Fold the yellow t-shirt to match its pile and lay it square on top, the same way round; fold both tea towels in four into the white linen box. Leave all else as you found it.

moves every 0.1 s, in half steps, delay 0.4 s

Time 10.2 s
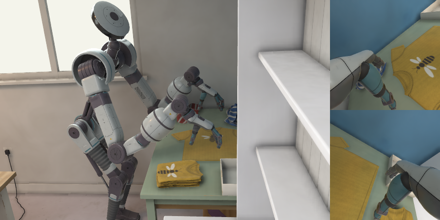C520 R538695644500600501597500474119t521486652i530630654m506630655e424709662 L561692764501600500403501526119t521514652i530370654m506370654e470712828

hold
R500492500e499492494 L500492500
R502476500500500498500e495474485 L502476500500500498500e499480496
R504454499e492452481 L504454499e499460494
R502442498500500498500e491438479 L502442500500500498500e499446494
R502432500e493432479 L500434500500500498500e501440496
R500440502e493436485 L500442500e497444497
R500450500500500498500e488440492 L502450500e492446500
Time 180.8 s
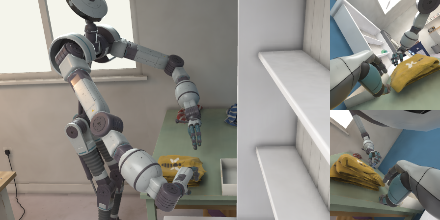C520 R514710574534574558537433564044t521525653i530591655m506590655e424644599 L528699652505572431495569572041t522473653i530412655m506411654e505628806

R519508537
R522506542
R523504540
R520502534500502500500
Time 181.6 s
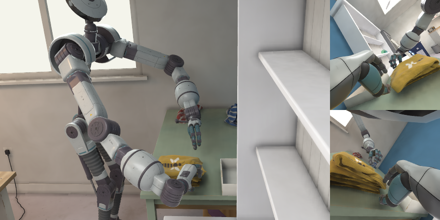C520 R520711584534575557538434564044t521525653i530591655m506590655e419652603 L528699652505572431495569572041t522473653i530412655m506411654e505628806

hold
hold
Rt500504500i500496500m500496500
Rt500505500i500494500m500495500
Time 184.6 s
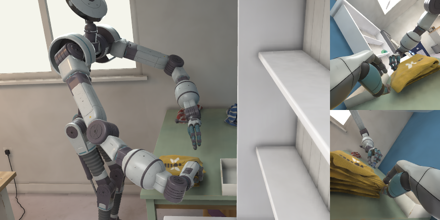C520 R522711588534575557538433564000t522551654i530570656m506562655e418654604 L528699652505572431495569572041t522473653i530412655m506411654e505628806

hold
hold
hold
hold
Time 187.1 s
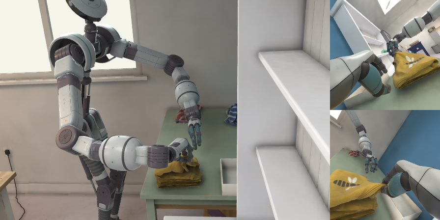C520 R510684588533583545549444567000t523553653i531570656m504559654e385656594 L528699652505572431495569572041t522473653i530412655m506411654e505628806

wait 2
L490512502
L480524504
L477538505500502500500
L480542502
L485544487498504498500
L490544474500504500500
L497530462
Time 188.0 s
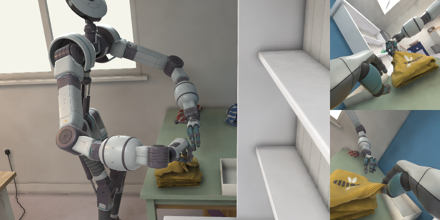C520 R510684588533583545549444567000t523553653i531570656m504559654e385656594 L525702652504572431495569572041t522473653i530412655m506411654e503631806

L499520461
L498512466
L500504473
L501502485
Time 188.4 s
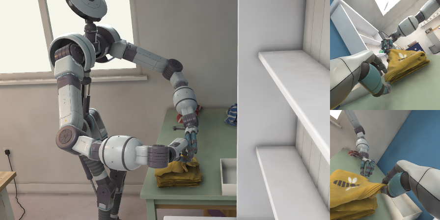C520 R510684588533583545549444567000t523553653i531570656m504559654e385656594 L523711649503572430497570572041t522473653i530412655m506411654e502635799

hold
Li499500500
hold
Lt500499500i500502500m500501500
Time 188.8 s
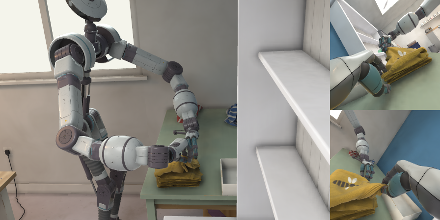C520 R510684588533583545549444567000t523553653i531570656m504559654e385656594 L523713642503572430497570572041t522473653i530412655m506411654e502636793

Lt500496500i500505500m500504500
hold
Lt500496500i500505500m500504500
L500502500t500497500i500506500m500505500
Lt500497500
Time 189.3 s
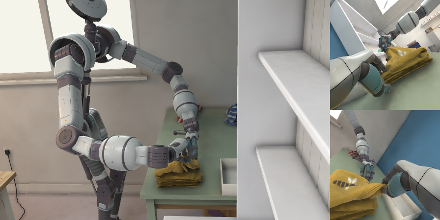C520 R510684588533583545549444567000t523553653i531570656m504559654e385656594 L523713642503572430497570572040t522472653i530412655m506412654e502637793

Lt500497500i500502499m500505500
Lt500497500i500501499m500505500
Lt499497500m500506499
Lt499497500i500501500m500506499
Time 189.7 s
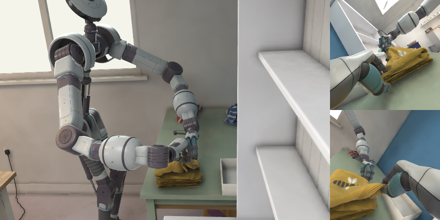C520 R510684588533583545549444567000t523553653i531570656m504559654e385656594 L523713642503572430497570572031t522467653i530415655m506416655e502637793

Lt500497500m500502499
Lt500497500
Lt500497500
Lt500497501
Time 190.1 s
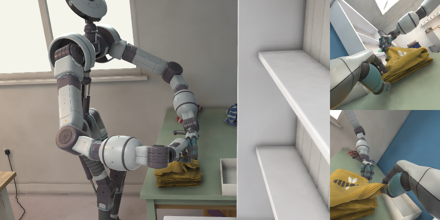C520 R510684588533583545549444567000t523553653i531570656m504559654e385656594 L523713642503572430497570572026t521464653i530415655m506420655e502637793

Lt500497501m500501500
Lt500496500
Lt500494500
Lt500494499m500502499
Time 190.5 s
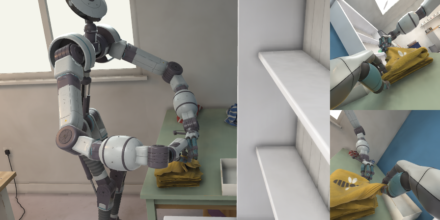C520 R510684588533583545549444567000t523553653i531570656m504559654e385656594 L523713642503572430497570572023t521460653i530415655m506419655e502637793

Lt500495500
Lt500496500
Lt500497500
Lt499500500m500501500
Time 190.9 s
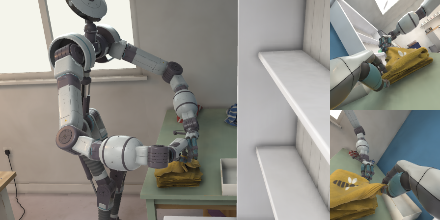C520 R510684588533583545549444567000t523553653i531570656m504559654e385656594 L523713642503572430497570572018t522455654i530415655m506418655e502637793

Lt500495498i500506499m500504499
hold
hold
hold
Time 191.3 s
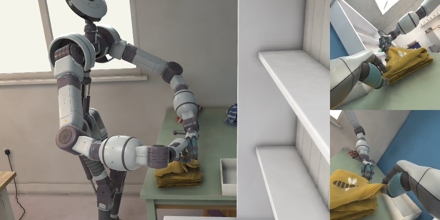C520 R510684588533583545549444567000t523553653i531570656m504559654e385656594 L523713642503572430497570572015t522451654i530414655m506418655e502637793

hold
hold
hold
hold
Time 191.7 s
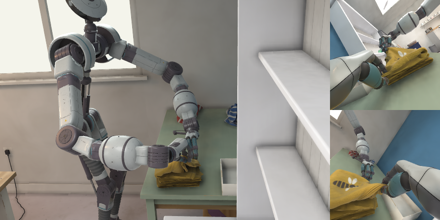C520 R510684588533583545549444567000t523553653i531570656m504559654e385656594 L523713642503572430497570571010t522449652i530417655m506420655e502637794

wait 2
L502502502
L502500502502502500500
L502498502
L502498502t500498499i500504499
Lt500497499i500504499
Lt500496499i500505499m500502499
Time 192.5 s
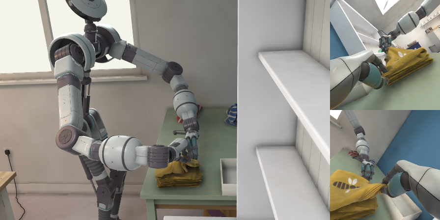C520 R510684588533583545549444567000t523553653i531570656m504559654e385656594 L523712642503572430497570572009t522448652i530417655m506420654e502636794

hold
Lt501496498
Lt501495498i500506498m500502499
Lt501494498
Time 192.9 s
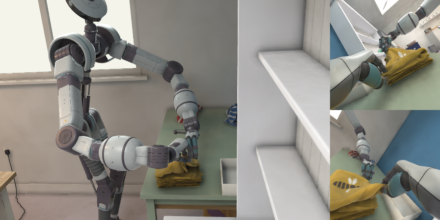C520 R510684588533583545549444567000t523553653i531570656m504559654e385656594 L523712643503572431498569572005t522446651i530419654m506422654e502635794

Li500507498m500503499
Lt501493497
Lt501492497i499508498
Li499509498
Lt501491497m500503499
Lt501490496i500510497
Lt501489496i500511497m501504499
Lt501489495
L500496502t501488495i500512497
L499488504t502487494m500504498
L497478505500498500500t502486494i500513496
L493468504502496502500t502486494i499513496m500505498e503492522
L488464503t502485494i499514496e503492524
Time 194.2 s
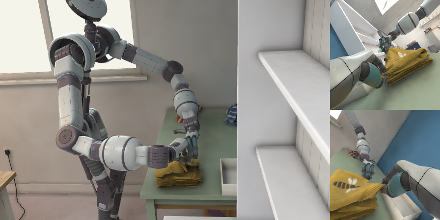C520 R510684588533583545549444567000t523553653i531570656m504559654e385656594 L523712643502572431498569572001t522443651i530419654m506424653e503635794

L486460501504498499500t502485493
L484464504506498499500t502484493i500515495m500505498
L484460504504496501500t502483492i500516495
L484464504504496501500t502482492m500505498
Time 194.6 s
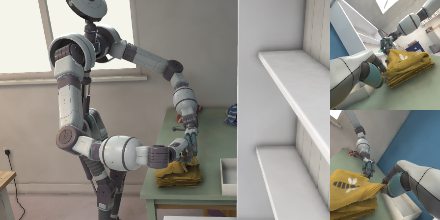C520 R511684588533583545549444567000t523553653i531570656m504559654e385656594 L522705643504573431496569573000t522442650i530420654m506425653e503634798

L482474504t502481491i499517494
L486474501502498500500m501505498
L488482503t502480490i499518494
L493488504
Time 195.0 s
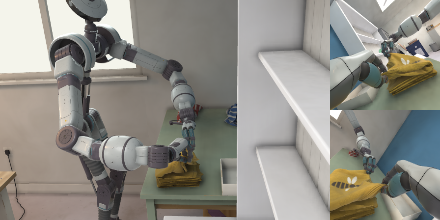C520 R510684588533583545549444567000t523553653i531570656m504559654e385656594 L518698644505576435494565575000t522442650i530420654m506426652e501637805

L494494501500500500500
hold
L500500500t503480491m500505498
hold
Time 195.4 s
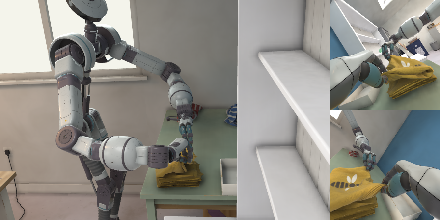C520 R510684588533583545549444567000t523553653i531570656m504559654e385656594 L516694645506576436493565576000t522442650i529420654m506426652e498640808

hold
Li500518494
Li500508497
Li500490500
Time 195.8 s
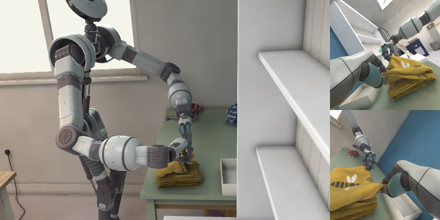C520 R510684588533583545549444567000t523553653i531570656m504559654e385656594 L516694645506576436493565576000t522441650i529420654m506426652e498640808

Li500490500
hold
hold
Li500502500
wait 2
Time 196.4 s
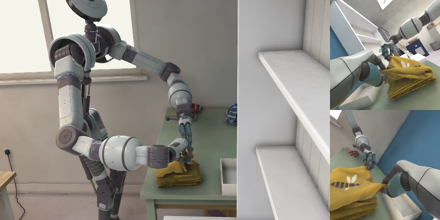C520 R510684588533583545549444567000t523553653i531570656m504559654e385656594 L516694645506576436493565576000t525430646i530408655m506427652e498640808

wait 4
L504490501506500501500
L509478502513500501500
L513464505517500502500
L512466506519500502500
L512464506519500502500
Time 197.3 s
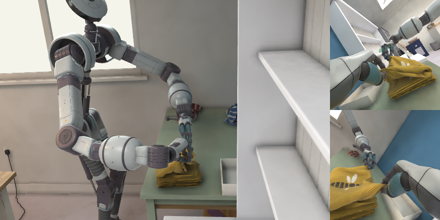C520 R510684588533583545549444567000t523553653i531570656m504559654e385656594 L516694645506577437493563577000t526427644i530406655m506429651e498640808

L509468504517500502500
L509472504513500501500
L507482505511500502500
L505490503
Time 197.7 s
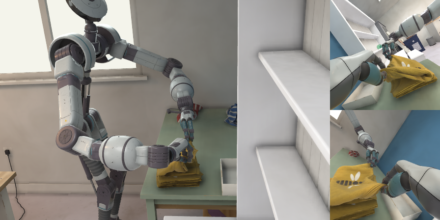C520 R510684588533583545549444567000t523553653i531570656m504559654e385656594 L519687646505585447492553584000t526427644i530406655m506429651e503630807

L502494500
hold
hold
hold
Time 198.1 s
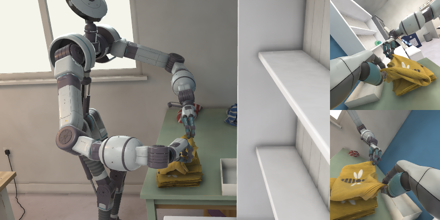C520 R510684588533583545549444567000t523553653i531570656m504559654e385656594 L520682647505588453491547588000t526427644i530406655m506429651e507623806

hold
hold
Le492518502
Le482540504
L500500500e473556506
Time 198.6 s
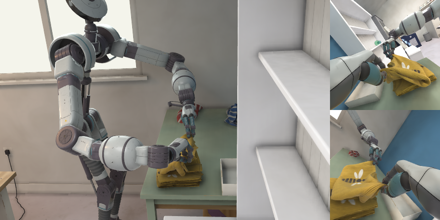C520 R510684588533583545549444567000t523553653i531570656m504559654e385656594 L520682647504588453491547588000t526427644i530406655m506429651e507623806

L500498500500500500500e468564503
L500498500e464566502
Le461570499
Le458570495
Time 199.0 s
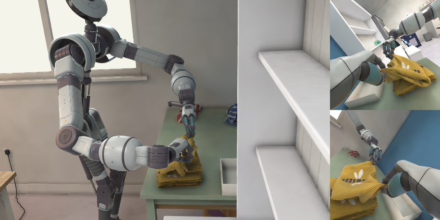C520 R510684588533583545549444567000t523553653i531570656m504559654e385656594 L520683647504588454491547588000t526427644i530406655m506429651e504630807

L502500502e455570492
Le452570488
Le449570483
L500500500e446568477
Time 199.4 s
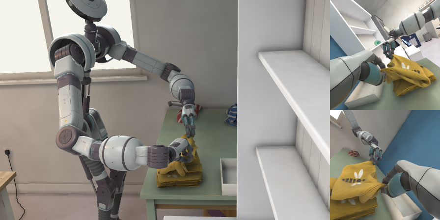C520 R510684588533583545549444567000t523553653i531570656m504559654e385656594 L520682647504589454491546588000t526427644i530406655m506429651e496644807

Le445566474
Le444564470
L500502500e441562464
L502498500e440558460
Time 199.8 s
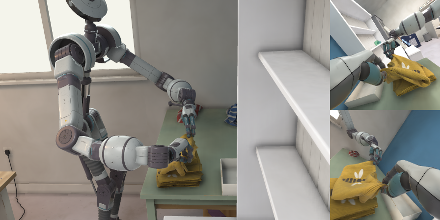C520 R510684588533583545549444567000t523553653i531570656m504559654e385656594 L520682647504589454491547588000t526427644i530406655m506429651e485658803

Le439554456
L500502500e438552451
Le437548447
L500500500e447536455
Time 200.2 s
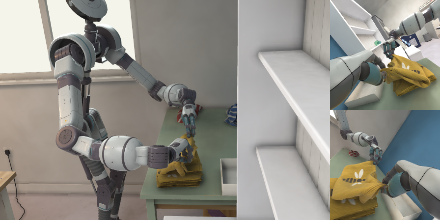C520 R511684588533583545549444567000t523553653i531570656m504559654e385656594 L520682647504588453491547588000t526427644i530406655m506429651e473671796

Le471518474
hold
hold
L500500500
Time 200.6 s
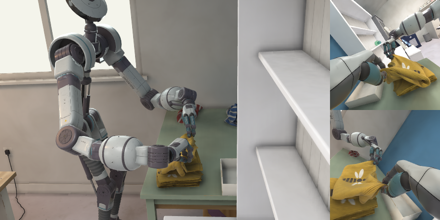C520 R510684588533583545549444567000t523553653i531570656m504559654e385656594 L520683647504588453491547588000t526427644i530405655m506429651e461681786

hold
Lt498504501i500510500m500494503
L499498504t496539509i500519499m500489504
L500498510500498500500t495553509i500516499m500484504e509494521
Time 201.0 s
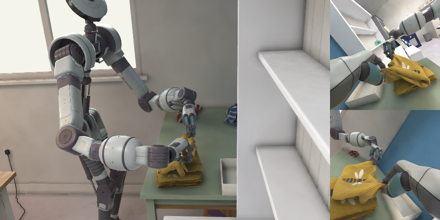C520 R511684588533583545549444567000t523553653i531570656m504559654e385656594 L520682647504589454491546588000t526427644i530405655m506429651e460681785

L500498516t497554504i499508499m500482502e513492532
L500496518500498498500t499524501i499495500m500483500e514490534
L500496516t500503500i500488500m500493499e506496527
L500496516500498500500t500492500i500489500m500500499e501498520
L499498513498498500500i500493500m500504499e497502515
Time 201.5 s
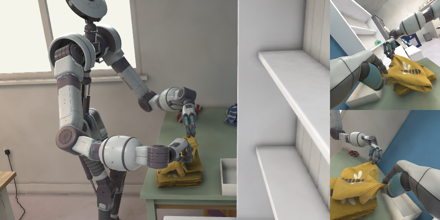C520 R510684587533583545549444567000t523553653i531570656m504559654e385656594 L520682649504589454491546588029t521468653i530422654m506416655e461680789

L500496510i500497500
L502498508500498500500m500501500
L501498504
hold
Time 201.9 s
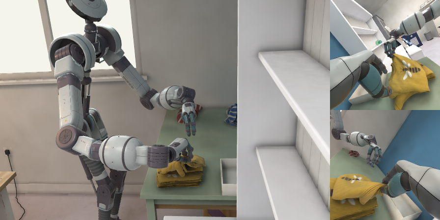C520 R510684588533583545549444567000t523553653i531570656m504559654e385656594 L520681652506589454490547588050t521478653i530410654m506406655e462680793

hold
hold
hold
hold
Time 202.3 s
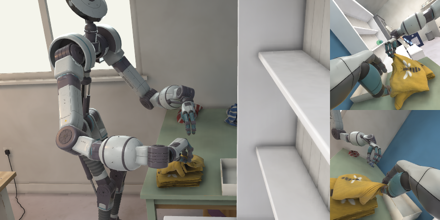C520 R510684588533583545549444567000t523553653i531570656m504559654e385656594 L520681653506588453489547588048t521477653i530408654m506408654e462680794

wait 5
R501476506498500502500 L504494528502492500500
R503450512497498503500 L510486555502482502500
R502426518493498504500 L513480577502476502500
R501418522491498506500e494466473 L514480589504472501500
R504408526491498506500e500460471 L517480595507468503500
R506404527493496506500e508462474 L521482594507466503500e458514542
